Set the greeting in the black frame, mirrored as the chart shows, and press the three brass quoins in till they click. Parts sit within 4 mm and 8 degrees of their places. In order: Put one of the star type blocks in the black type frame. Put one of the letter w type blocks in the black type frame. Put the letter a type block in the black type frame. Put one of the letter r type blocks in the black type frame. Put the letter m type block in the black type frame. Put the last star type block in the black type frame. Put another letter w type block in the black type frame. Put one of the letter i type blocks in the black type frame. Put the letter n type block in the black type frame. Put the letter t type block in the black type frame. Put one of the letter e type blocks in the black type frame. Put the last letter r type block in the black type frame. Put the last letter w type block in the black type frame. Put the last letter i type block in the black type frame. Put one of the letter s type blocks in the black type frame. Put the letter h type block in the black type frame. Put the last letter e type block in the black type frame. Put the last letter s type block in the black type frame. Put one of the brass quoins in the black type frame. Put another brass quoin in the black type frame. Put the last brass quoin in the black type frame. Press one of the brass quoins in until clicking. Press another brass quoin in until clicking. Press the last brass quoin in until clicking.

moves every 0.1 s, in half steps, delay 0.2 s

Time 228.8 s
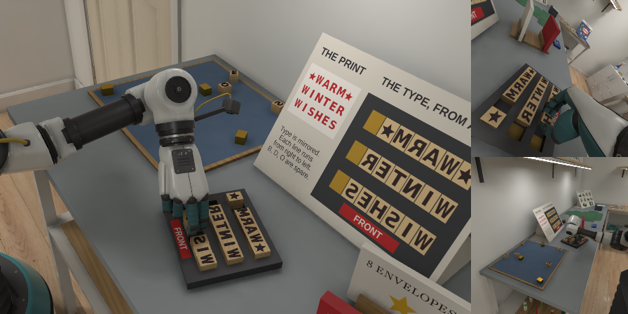C537 R490650402499600499529499404018t515530624i523563625m506563625r490543556l478542551e408612396

Rt500497500i500503500m500503500
Rt500496500i500504500m500505500
Rm500504500
hold
Ri500501500m500503501
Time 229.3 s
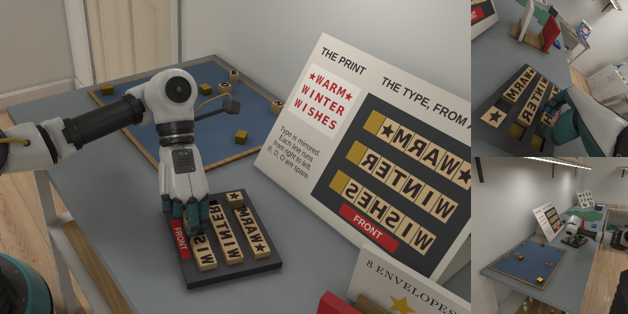C537 R490650402499600499529499404025t515526624i524566625m506566624r490543556l478542551e408612396

R498494500m500503501
R498480500
R498462502500498500500
R499446512500484500500i500501500r500499502l500499501
R500444526500470500500m500499500r500498506l500499503
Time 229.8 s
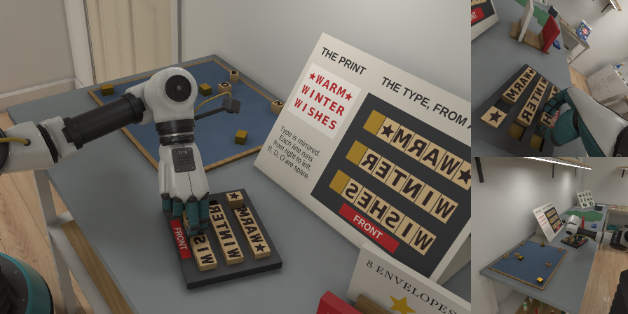C537 R490647402499600499529499404027t515526624i524567625m506569625r490543556l478542551e409611395

R504458540502454498500t500499500r500499504
R504478548502446498500r501497504l501499506
R504490540500454500500r501498504
R502496528500468500500l500500503
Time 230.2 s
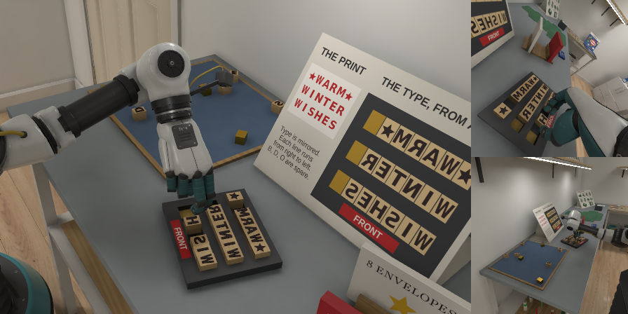C537 R491638408500600500552499414028t515526624i524568625m506568625r490541560l478540554e408609391

R499498516r500500502l500500502
R498496504502494500500r499500502
Rr499501502l501499502
R498496500500500500500l501499501
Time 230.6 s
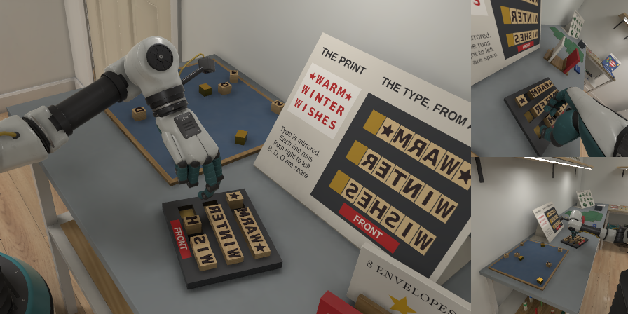C537 R492638414500600499567499426028t515525624i524568625m506568625r491539564l478540558e408609390

Rr500501501
hold
hold
B500500503
